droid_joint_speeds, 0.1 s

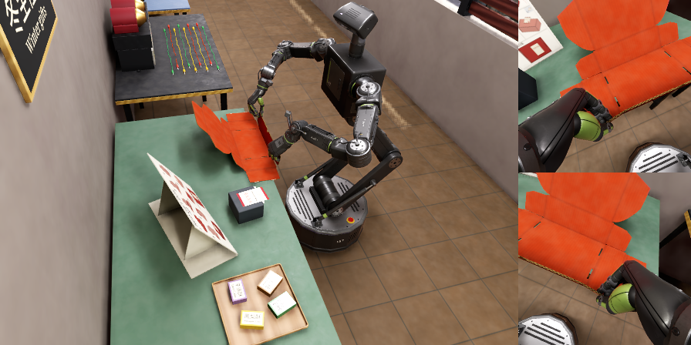R joints 49 60 -63 123 55 -66 69, 411 -173 54, -21 32 -92, 97 -1 -22, 0, tips 15 36 125, 21 51 126, 4 53 124, -13 51 122, -28 50 110. L joints 68 60 -87 123 54 -57 79, 409 148 54, -21 -35 -91, -98 1 22, 1, tips 16 -37 125, 21 -53 125, 4 -53 125, -13 -50 122, -28 -50 109. Torso joints 381. Base. Camera 867 1430 1198, -20 -70 -68, -97 25 3

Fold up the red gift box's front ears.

[0.29, -0.35, -0.02, -0.64, 0.76, -0.45, -0.39, 1.00, 0.000, 0.000, 0.000, 0.000, 0.000, 0.000, 0.000, 0.000, 0.000, 0.000, 0.000, 0.000, 0.000, 0.000, 0.000, 0.22, -0.28, -0.05, -0.66, 1.03, -0.22, -0.66, 0.99, 0.000, 0.000, 0.000, 0.000, 0.000, 0.000, 0.000, 0.000, 0.000, 0.000, 0.000, 0.000, 0.000, 0.000, 0.000, -0.003, 0.000, 0.000, 0.00]
